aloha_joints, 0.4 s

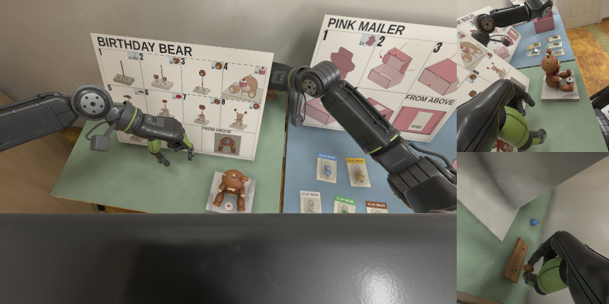R joints 31 32 -42 94 43 -49 -47, 560 -138 51, 53 -16 -83, 30 95 0, 3, tips 15 34 124, 16 59 125, 6 44 65, -10 42 58, -22 41 53. L joints 50 63 -75 120 101 -50 -29, 291 127 99, -32 -15 -94, -24 97 -7, 28, tips 15 -17 124, 15 -77 125, 6 -44 75, -10 -40 66, -21 -39 60. Torso joints 467. Base. Head 0 66. Camera 82 0 613, 41 0 -91, 0 -100 0
[0.881, 1.093, -1.317, 2.098, 1.770, -0.881, -0.503, 0.30, 0.015, -0.017, 0.124, 0.015, -0.077, 0.125, 0.006, -0.044, 0.075, -0.010, -0.040, 0.066, -0.021, -0.039, 0.060, 0.548, 0.562, -0.732, 1.642, 0.748, -0.860, -0.813, 0.03, 0.015, 0.034, 0.124, 0.016, 0.059, 0.125, 0.006, 0.044, 0.065, -0.010, 0.042, 0.058, -0.022, 0.041, 0.053, 0.467, 0.000, 0.000, 0.000, 0.000, 1.150]

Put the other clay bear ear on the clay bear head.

[0.881, 1.093, -1.317, 2.098, 1.770, -0.881, -0.502, 0.29, 0.015, -0.017, 0.124, 0.015, -0.077, 0.125, 0.006, -0.044, 0.074, -0.010, -0.040, 0.066, -0.021, -0.039, 0.061, 0.545, 0.577, -0.732, 1.658, 0.772, -0.862, -0.823, 0.00, 0.015, 0.038, 0.123, 0.017, 0.054, 0.124, 0.006, 0.044, 0.066, -0.010, 0.042, 0.058, -0.021, 0.041, 0.053, 0.467, 0.000, 0.000, 0.000, 0.000, 1.149]
